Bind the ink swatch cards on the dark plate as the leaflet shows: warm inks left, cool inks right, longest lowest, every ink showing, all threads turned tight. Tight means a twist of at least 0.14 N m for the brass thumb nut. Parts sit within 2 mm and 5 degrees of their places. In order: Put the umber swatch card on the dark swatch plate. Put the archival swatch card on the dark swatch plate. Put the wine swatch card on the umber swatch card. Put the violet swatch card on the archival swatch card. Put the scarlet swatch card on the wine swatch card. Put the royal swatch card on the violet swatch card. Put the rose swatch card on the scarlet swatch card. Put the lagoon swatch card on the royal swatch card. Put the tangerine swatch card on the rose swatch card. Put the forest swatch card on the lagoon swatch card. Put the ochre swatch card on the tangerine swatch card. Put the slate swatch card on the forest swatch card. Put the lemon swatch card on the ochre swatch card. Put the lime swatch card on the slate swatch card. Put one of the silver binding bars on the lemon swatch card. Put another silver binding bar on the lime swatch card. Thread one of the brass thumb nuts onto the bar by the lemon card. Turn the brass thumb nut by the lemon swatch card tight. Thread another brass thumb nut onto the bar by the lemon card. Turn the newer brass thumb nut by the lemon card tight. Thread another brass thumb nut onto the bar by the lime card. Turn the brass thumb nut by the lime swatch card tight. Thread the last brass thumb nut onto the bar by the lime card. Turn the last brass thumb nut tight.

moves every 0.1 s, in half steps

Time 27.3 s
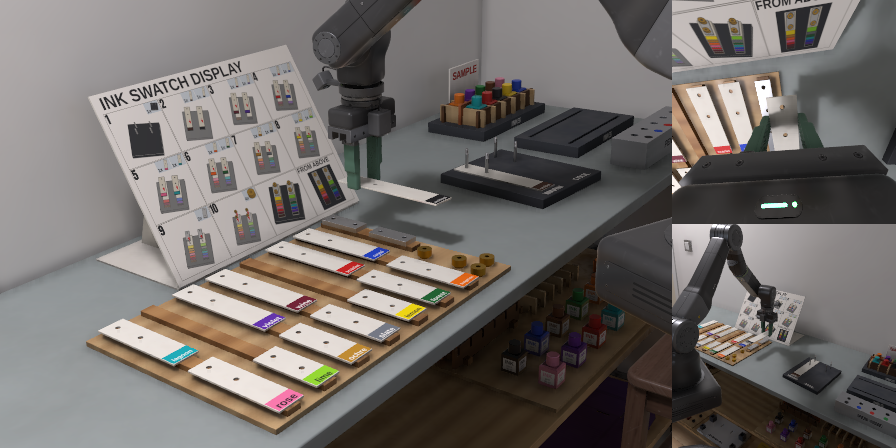C522 R510628595500600500565500576039e553502548

R578498580500502500500
R578498580500504500500
R578498580
R578498582
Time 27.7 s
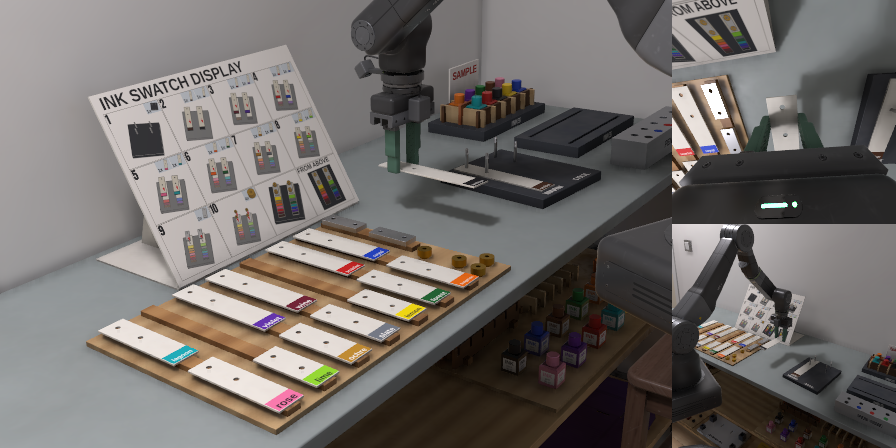C522 R527628612499600499567501574039e561501559

R578498582502502498500
R578498580
R578498580500502500500
R578500580500502500500
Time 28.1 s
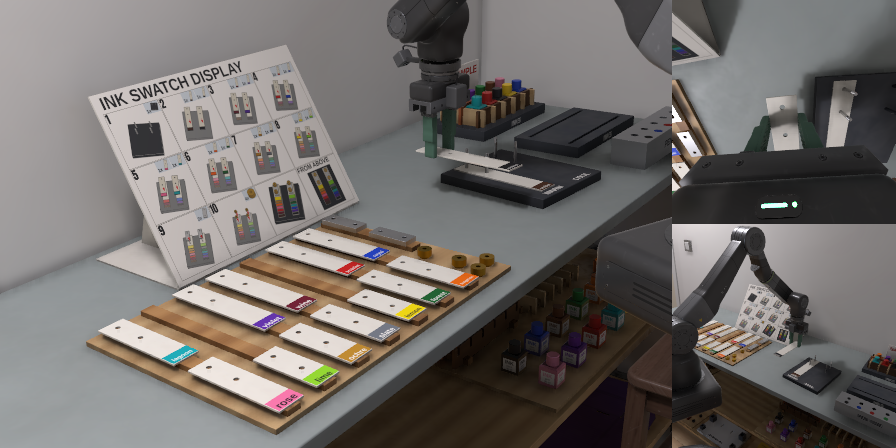C522 R543628630500600500568501574039e570503570

R578500580
R578498580500502498500
R576498582500504500500
R576498580
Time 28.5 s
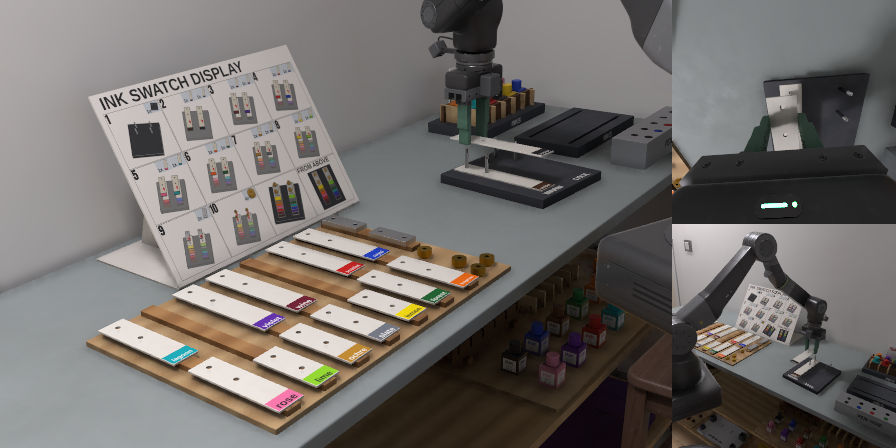C522 R560628648499600499569501572039e579507580

R576498580502502500500
R570502572502502498500
R559508562
R541514542
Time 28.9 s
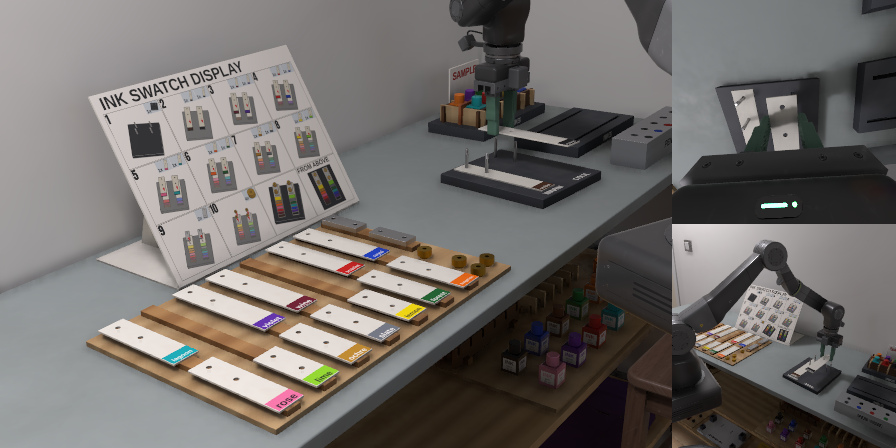C522 R573629661500600500570500572039e586513590

R524520523
R511516508
R504510501
hold
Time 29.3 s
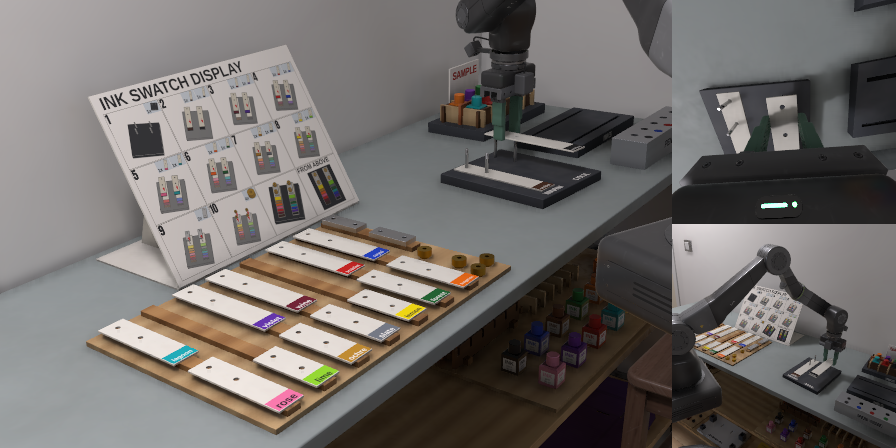C522 R576633665500600500570500572039e588516593

hold
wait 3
R498498498
R496498497
hold
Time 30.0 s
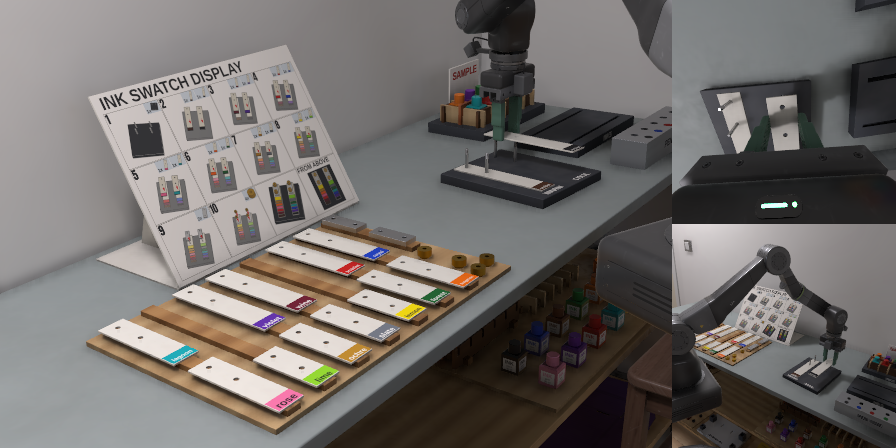C522 R576633664500600500570500572039e587516593

hold
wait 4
R502502498
R502504498
R500510498
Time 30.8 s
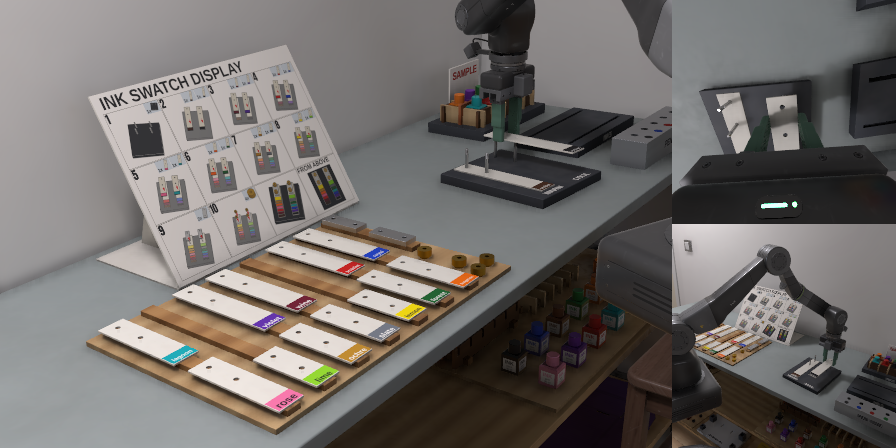C522 R576634664500600500570500572039e587516593

R498514498
R498516498
R498514498
R500508498
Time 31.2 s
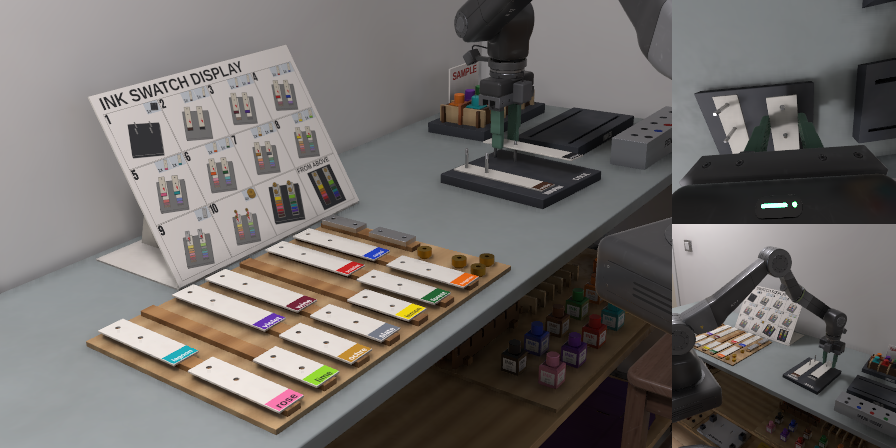C522 R576637664500600500570500572039e587518594

R502502498
R504502499
R506502499
R504504499500502500500
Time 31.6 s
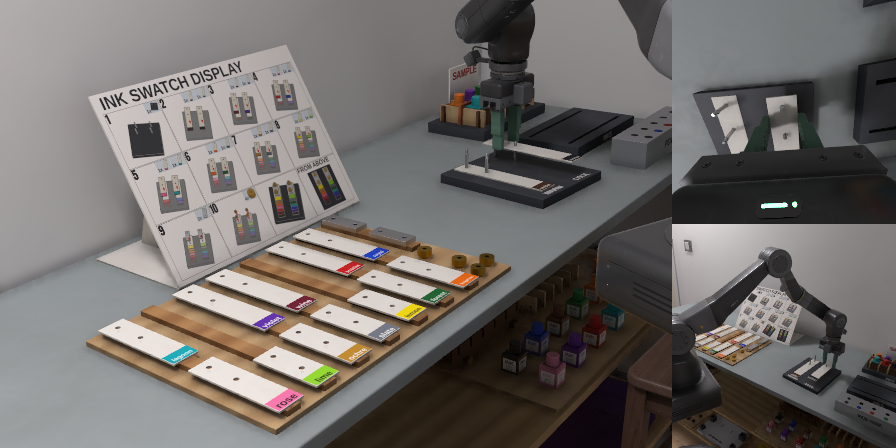C522 R576637665500600500570500572039e587519594

R504506499
hold
hold
hold
R500506498
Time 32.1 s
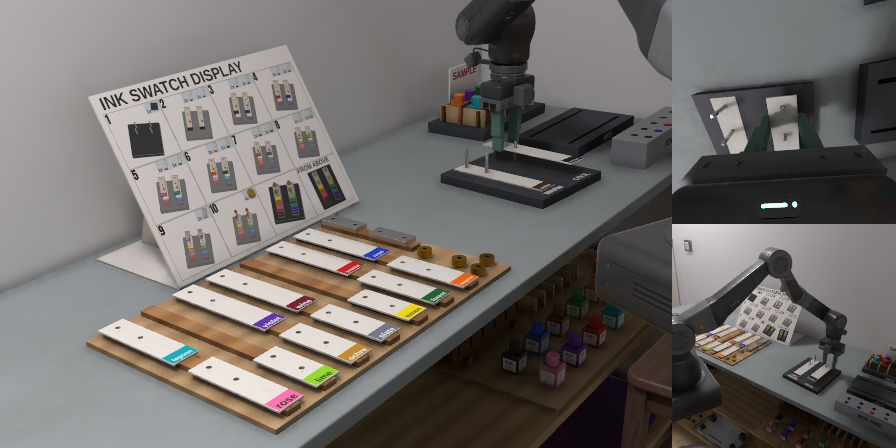C522 R576638665499600500570500571039e587519594

R500514498
R500522498
R500524498
R500518498
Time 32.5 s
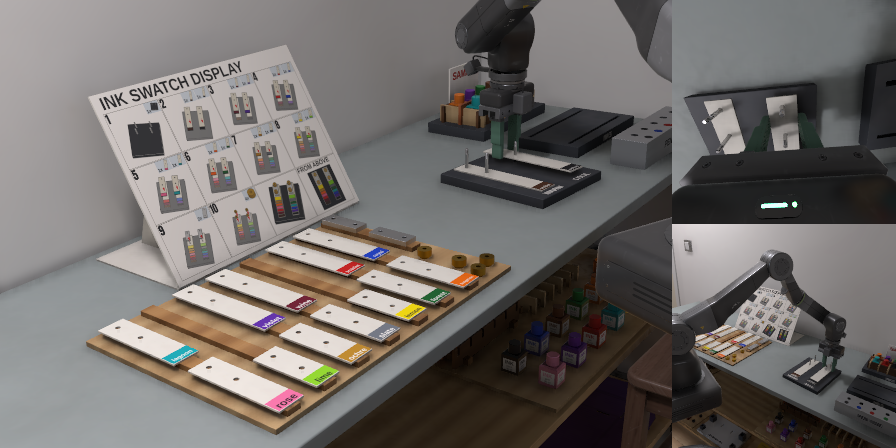C522 R576642665500600500570500571039e586522596

R500510498500500500510
R500502498500500500508
hold
hold
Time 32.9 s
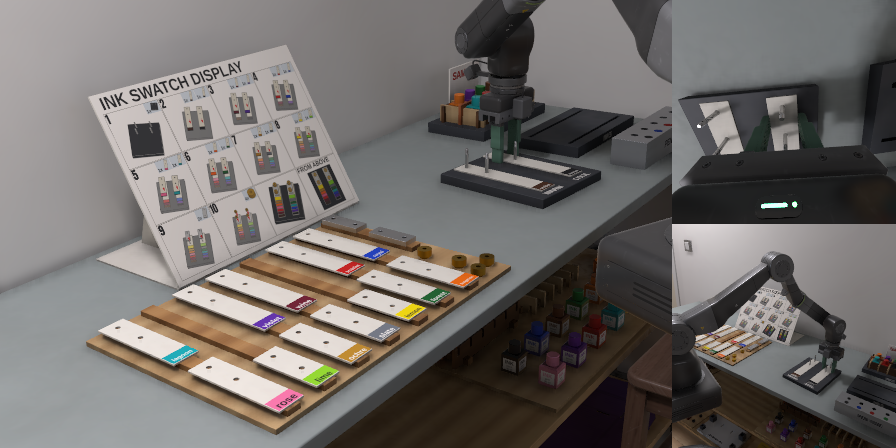C522 R576644665500600500570500571045e586523596

hold
hold
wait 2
R500490498
R500480498
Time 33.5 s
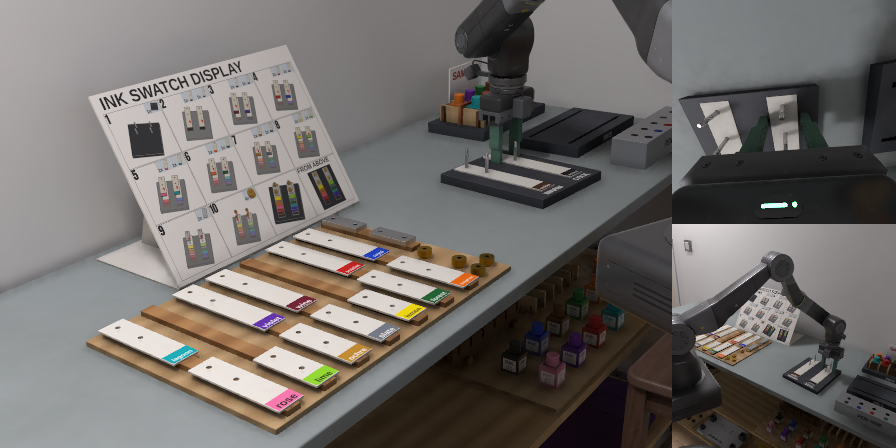C522 R576643664500600500570500571047e586522596

R500458498
R498442498
R494438491
R485446481
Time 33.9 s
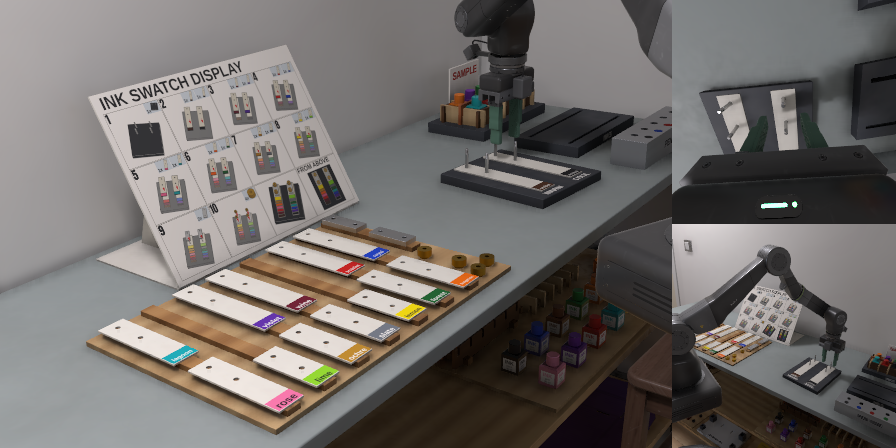C522 R575633664500600500570500571047e587516592

R468466463500498500500
R451486446
R436496431
R430498421500498500500
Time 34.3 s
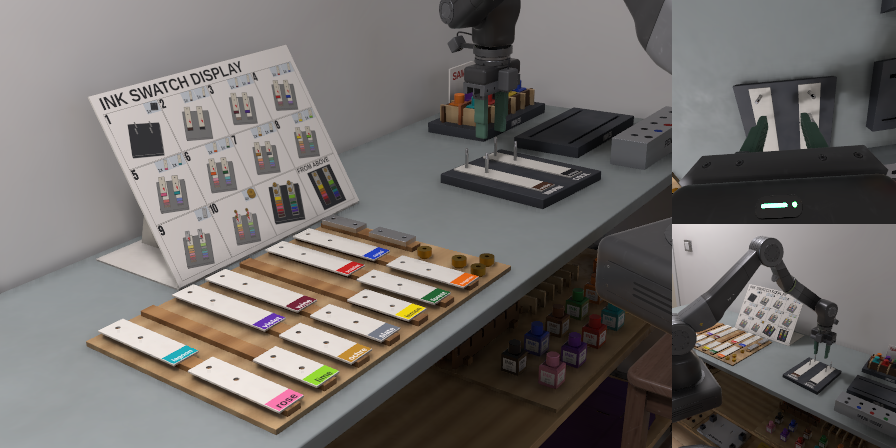C522 R566628654500600500570500572047e582509585

R426498417
R426498417
R428498417500498500500
R428498419
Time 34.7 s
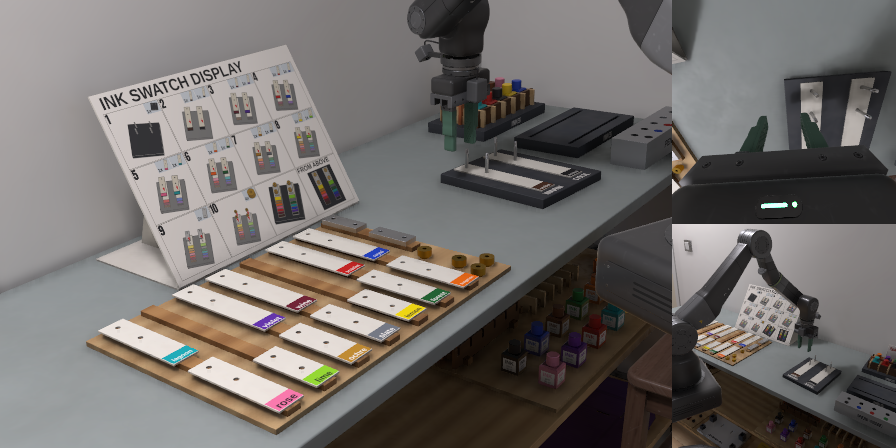C522 R551628638500600501569499572047e574504574

R428500419498498502500
R426500419498498502500
R428498419500498500500
R428498419500498500500
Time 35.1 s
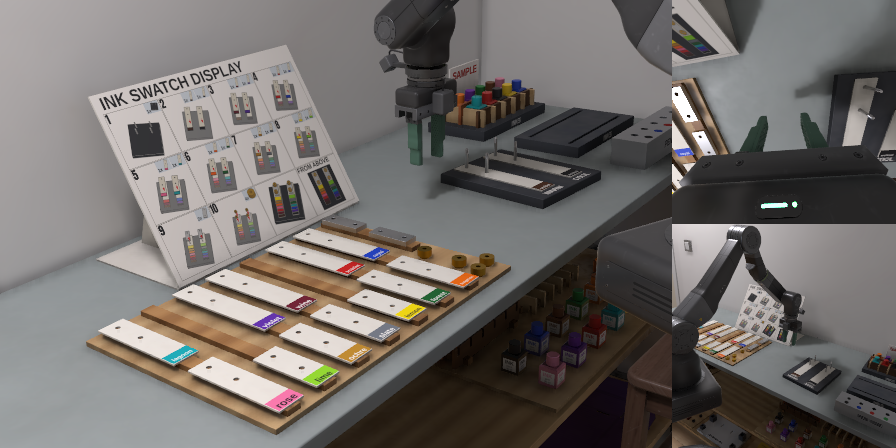C522 R533628619500600500568499574047e565502564

R428498419
R428498419500498502500
R428498419
R428498419500498500500
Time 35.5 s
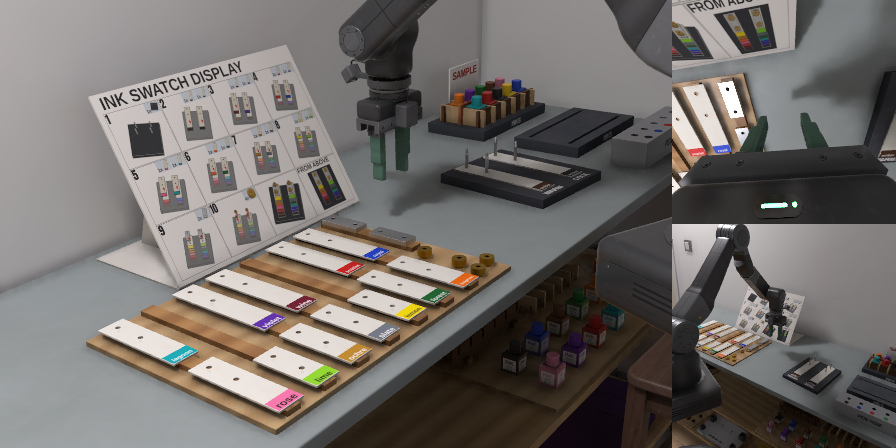C522 R519628603500600501567500574047e557501553

R428498419498498500500
R428498419498498502500
R428498419500498502500
R428498419
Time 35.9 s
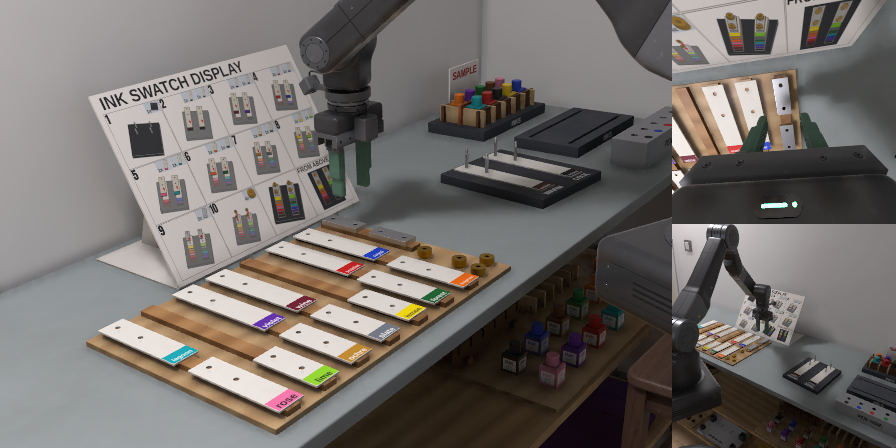C522 R503628586500600500566500575047e550502543

R430498419500498500500
R430500419
R428498419500496502500
R428498419
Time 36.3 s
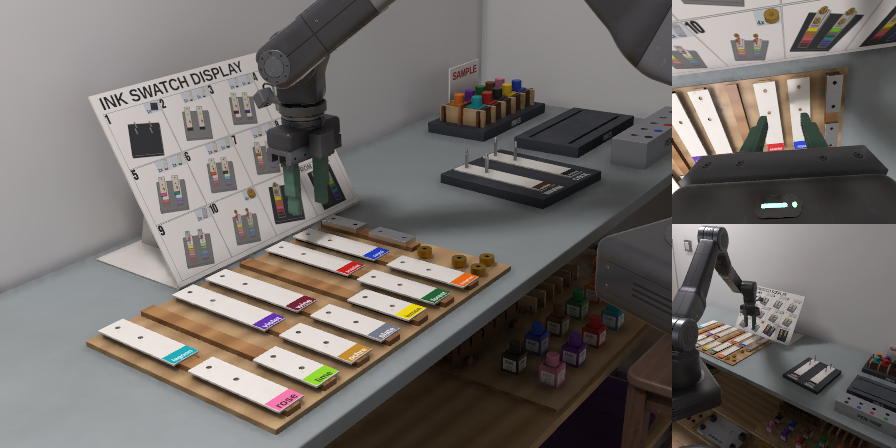C522 R485628566500600501564499577047e543506532

R430498419
R430498419498498500500
R431500422
R436506429500498502500
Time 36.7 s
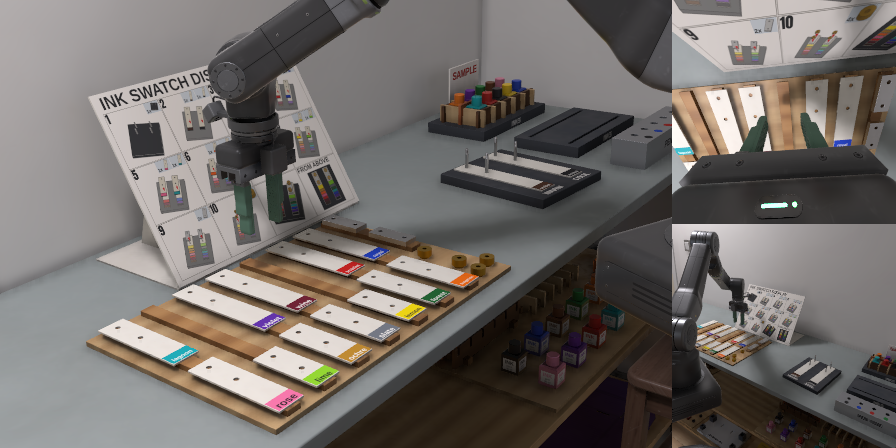C522 R471628551501600500563500577047e536511523

R452520444
R469534461
R483544481
R496546491
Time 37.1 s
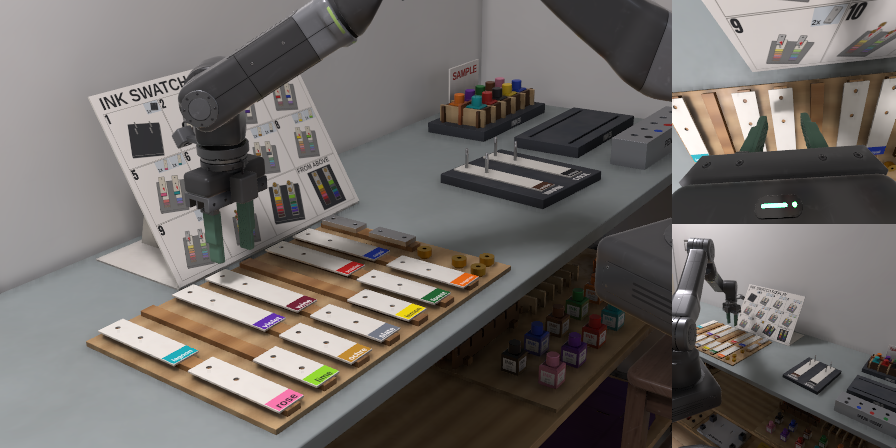C522 R461634541500600500563500578047e530519518

R500534498
R502518500
R502506500
hold
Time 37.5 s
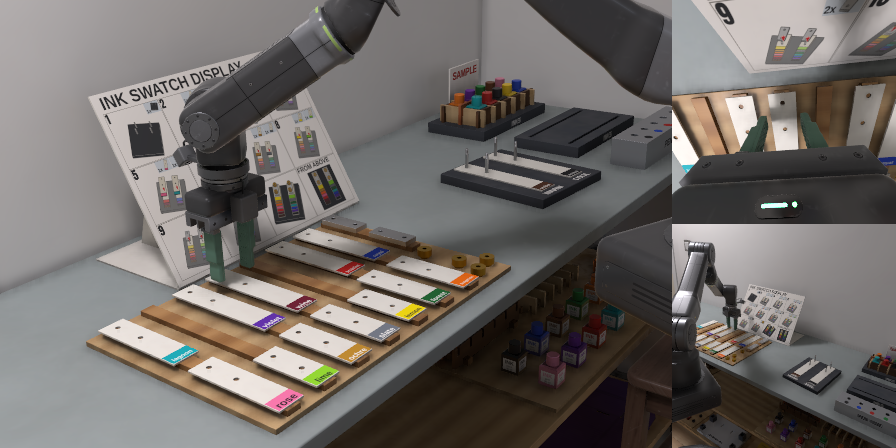C522 R460641540500600500563500578047e528522518

hold
hold
hold
R504498501
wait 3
R502500500
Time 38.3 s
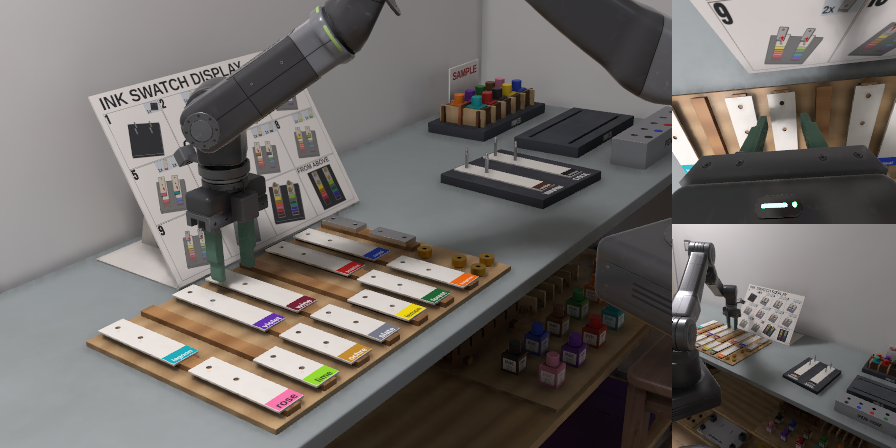C522 R461641540500600500563500578047e528522518

R502504500
R502512498
R502516498
R502512498
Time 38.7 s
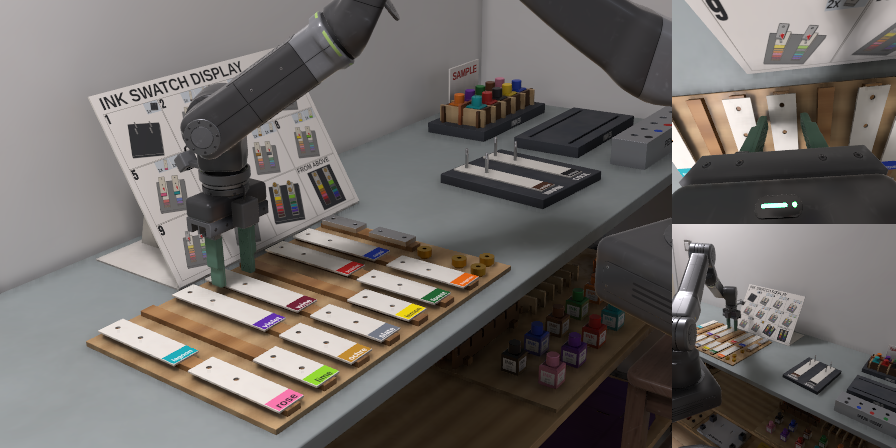C522 R461643540500600500563500578047e527524518

R502506500
hold
R504500501
R504500499500500500460
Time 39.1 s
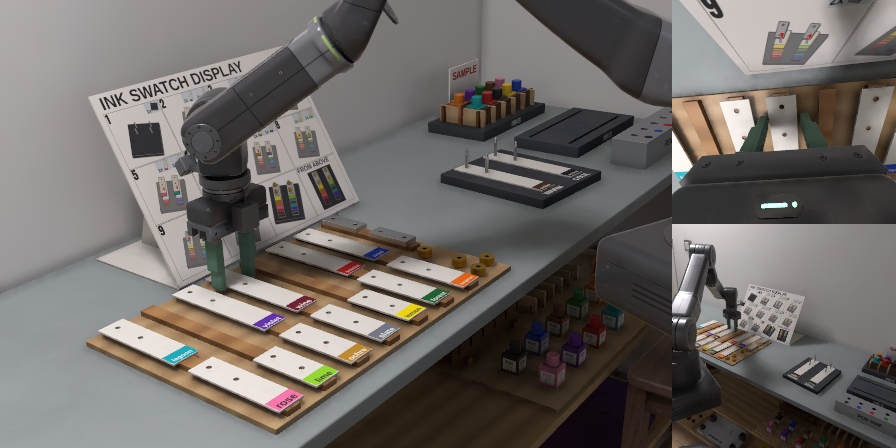C522 R461645541500600500563500578047e527524518

R502498498500500500460
R502498498500500500460
R502498500500500500460
R502498500500500500490
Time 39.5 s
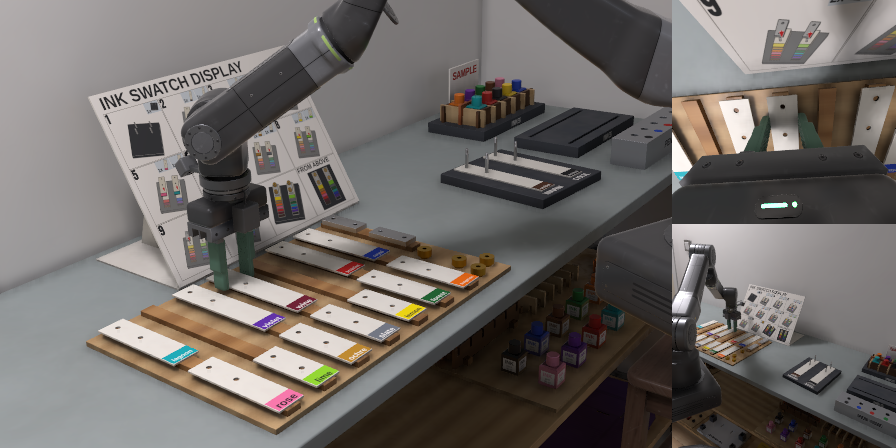C522 R461645540500600500563500578039e527524518

R502498500500500500490
R502498498500500500490
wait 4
R502490500
R502478500
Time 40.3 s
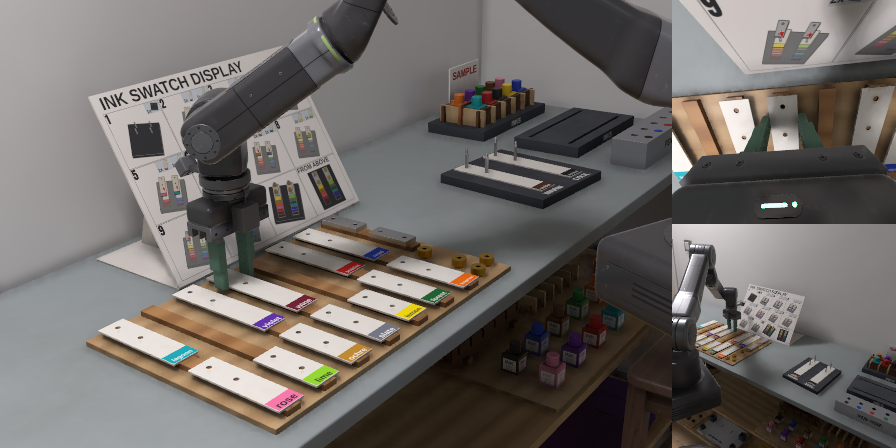C522 R461644540500600500563500578039e527524518

R506458503
R511440506
R523434521
R538442538
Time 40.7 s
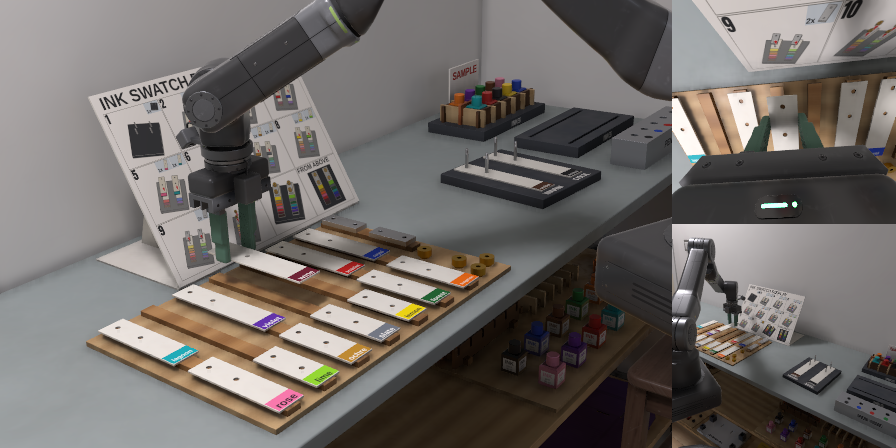C522 R462635542500600500563500578039e532516519

R554462557500502500500
R568480572
R572494579
R574498579500502500500
